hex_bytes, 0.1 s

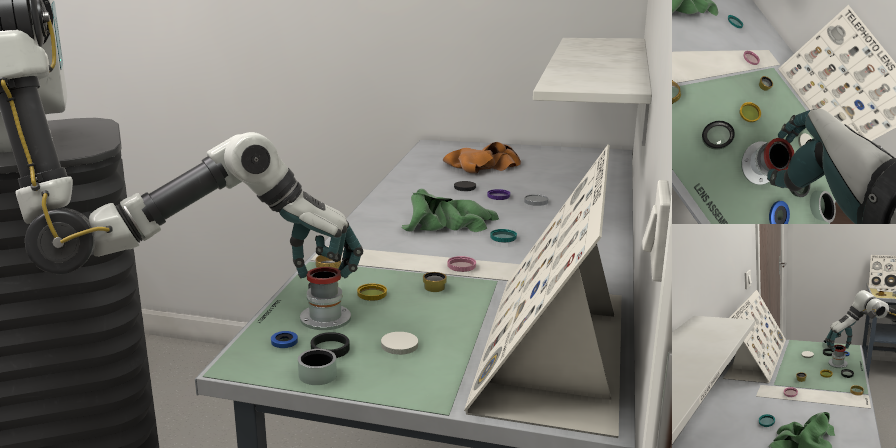R -36 516 1197, 0 100 0, 100 0 6, 51, tips 15 12 125, 24 77 126, 6 78 125, -10 41 58, -21 40 53. Base. Camera 604, -1 34 94, 100 3 0

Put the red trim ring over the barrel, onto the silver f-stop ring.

7FD8028168008008009F8800800800800800800800800800800800800800800800800800800
